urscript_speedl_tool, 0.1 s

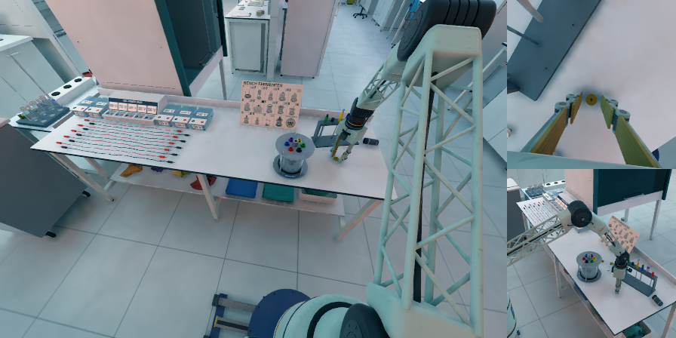R 517 833 778, 0 100 0, 55 0 -84, 50. Base. Camera 865, 0 78 63, 100 0 0

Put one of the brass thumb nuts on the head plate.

speedl(in_tool([0.000, 0.000, 0.000, 0.00, 0.00, 0.00]), a=5)
rq_move(240)
set_base([0.000, 0.000, 0.00])
